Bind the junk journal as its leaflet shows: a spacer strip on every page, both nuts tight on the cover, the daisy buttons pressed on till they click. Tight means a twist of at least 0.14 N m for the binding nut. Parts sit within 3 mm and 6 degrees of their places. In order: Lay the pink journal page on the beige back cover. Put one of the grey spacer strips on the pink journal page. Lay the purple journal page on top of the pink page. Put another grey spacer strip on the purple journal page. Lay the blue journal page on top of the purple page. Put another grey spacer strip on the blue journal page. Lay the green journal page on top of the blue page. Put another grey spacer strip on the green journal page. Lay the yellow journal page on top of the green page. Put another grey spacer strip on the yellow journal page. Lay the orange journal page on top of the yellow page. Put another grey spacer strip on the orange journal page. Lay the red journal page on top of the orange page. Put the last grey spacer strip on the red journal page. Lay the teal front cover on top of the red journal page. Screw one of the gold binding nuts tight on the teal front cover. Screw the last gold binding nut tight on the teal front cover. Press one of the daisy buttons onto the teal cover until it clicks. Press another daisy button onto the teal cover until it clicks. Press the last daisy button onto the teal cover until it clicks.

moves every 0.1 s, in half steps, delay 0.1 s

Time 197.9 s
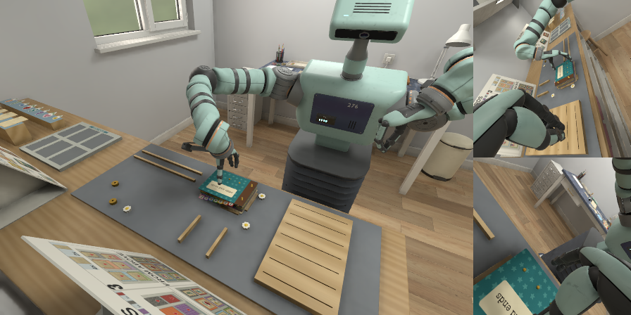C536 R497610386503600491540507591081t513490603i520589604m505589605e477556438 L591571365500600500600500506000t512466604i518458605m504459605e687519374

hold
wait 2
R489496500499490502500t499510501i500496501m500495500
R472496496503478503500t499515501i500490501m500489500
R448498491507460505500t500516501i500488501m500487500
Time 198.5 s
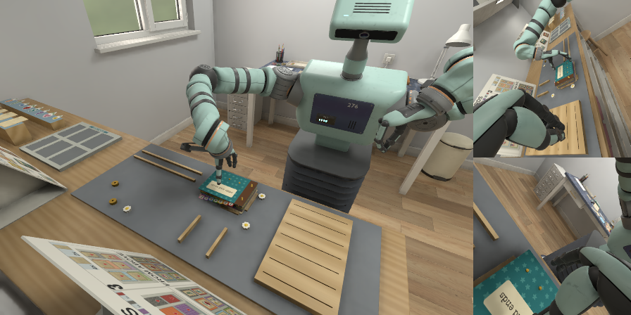C536 R495610386503600491535507593080t513494604i520587605m505587605e477555437 L591571365500600500600500506000t512466604i518458605m504459605e687519374

R428498486507444505500t500514500i500488500m500487500
R416496483508434507500t500514500i500489499m500488500
R408494482507430509500t500512500i500489500m500488500
R406492482504430506500t500506500i500488500m500488500
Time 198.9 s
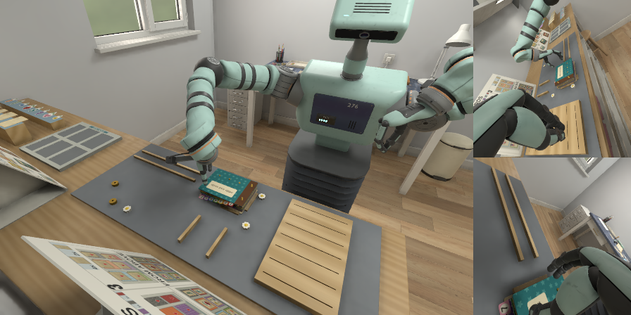C536 R479610382502600498493502600046t513512604i520571605m505571605e483548430 L591571365500600500600500506000t512466604i518458605m504459605e687519374

R406494484500428504500t500504500i500495500m500495500
R406496484499428504500i500495500m500495500
R406498484499428504500t500502500i500499500m500499500
R406498484499428502500t501512498i499494499m500494499
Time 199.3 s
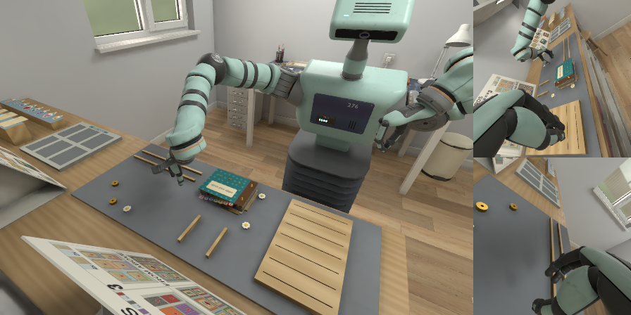C536 R458610378501600500443500582033t513517604i520563605m505562605e485544429 L591571365500600500600500506000t512466604i518458605m504459605e687519374

R406496484497428501500t500501500i500499500m500499500
R408496484497428501500t501509498i500494499m500495499
R405496485497428503500t500495501i501501501m500502501
R406498484497428503500
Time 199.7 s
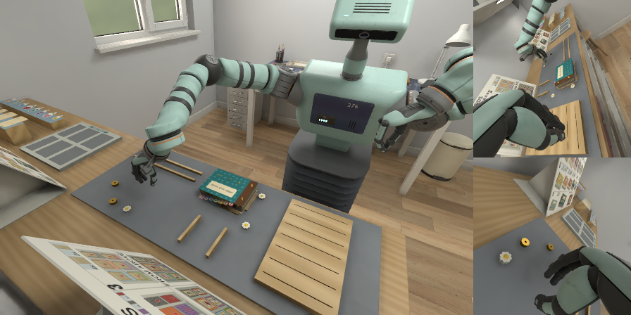C536 R437610374501600501409501541022t513524603i520559605m505558604e481546434 L591571365500600500600500506000t512466604i518458605m504459605e687519374

R408500484497428501500
R413510486497432501500i500501500m500501500
R424522486497442503500
R450532492497462503500
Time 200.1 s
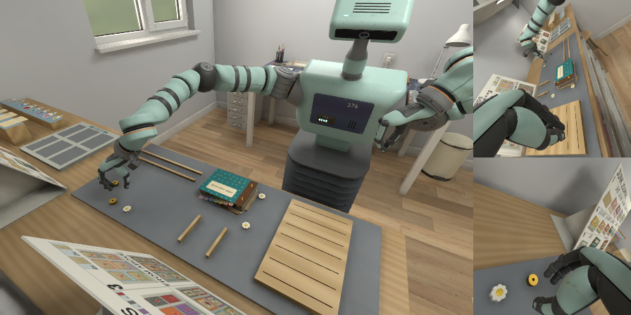C536 R418612371501600501400501491029t513519604i520561606m505561605e477553438 L591571365500600500600500506000t512466604i518458605m504459605e687519374

R475538497497480501500
R491524501497492501500
R499506502
hold
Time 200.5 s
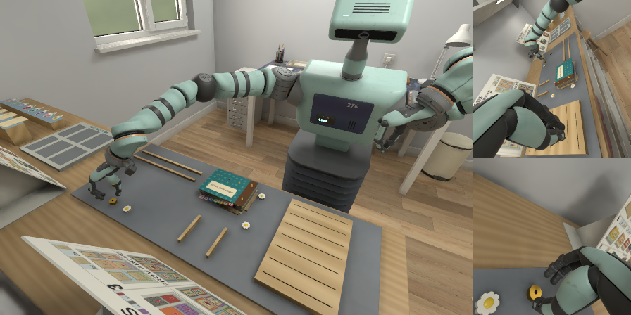C536 R412618370500600501403501477030t513519604i520561605m505561605e477561436 L591571365500600500600500506000t512466604i518458605m504459605e687519374

hold
R504508500497496501500
R507520498497492501500
R504524500499494502500
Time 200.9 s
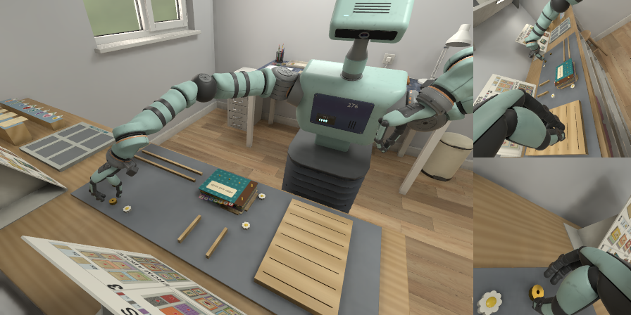C536 R412620369500600499403500475030t513519604i520561605m505561605e477561437 L591571365500600500600500506000t512466604i518458605m504459605e687519374

R504520501
R503510503
hold
hold
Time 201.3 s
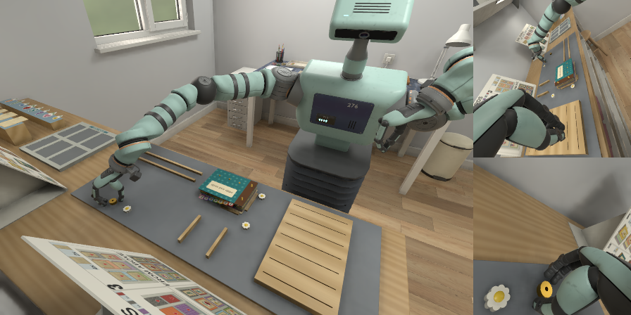C536 R412624369499600499404499473029t513519604i520561605m505561605e476564437 L591571365500600500600500506000t512466604i518458605m504459605e687519374

Rt499499500
Rt499502500i500497500m500497500
Rt499505500i500494500m500495500
hold
Ri500494500m500495500
Rt500505500i500495500m500495500
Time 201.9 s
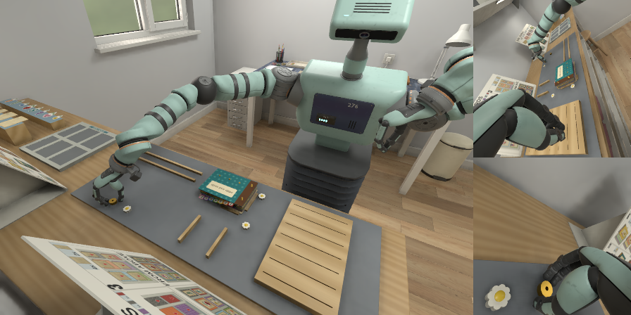C536 R413624369499600499404499473023t513521605i520556606m505557605e476564437 L591571365500600500600500506000t512466604i518458605m504459605e687519374

Rt500505500m500495500
Rt500505500
Rt500503499i499498499m500499499
Rt500507498i499496499m500498499
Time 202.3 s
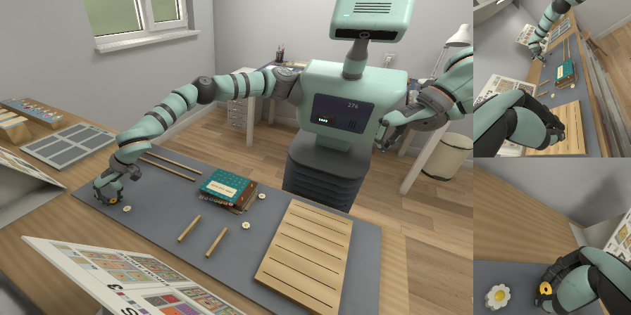C536 R413624369499600499404499473017t513523605i520552606m505552606e476564437 L591571365500600500600500506000t512466604i518458605m504459605e687519374

Rt501511496i499494498m500496498
R501496503t501512496
R501476503500496500500m500495498
R504452501500492500500t501510497i499494498
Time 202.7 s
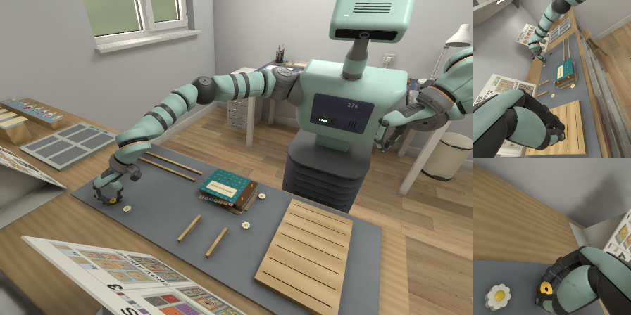C536 R413624369499600499404499473014t513524604i520551605m505552605e476564437 L591571365500600500600500506000t512466604i518458605m504459605e687519374

R516432504499486502500t501510498
R531426508499480502500
R562450511500472500500
R590480511501466498500
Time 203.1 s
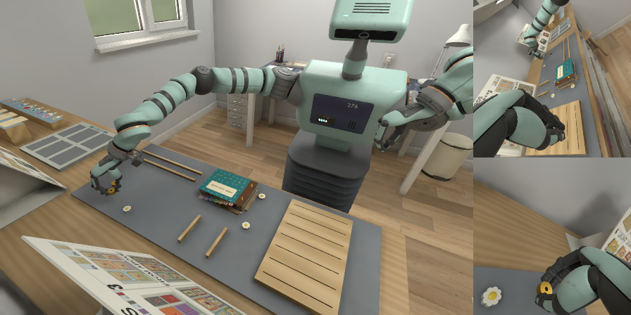C536 R415612370498600499407498463014t513525604i520551605m506552605e475556444 L591571365500600500600500506000t512466604i518458605m504459605e687519374

R605494512501464498500
R608498515501462498500
R606498514501462498500
R606500513501462498500
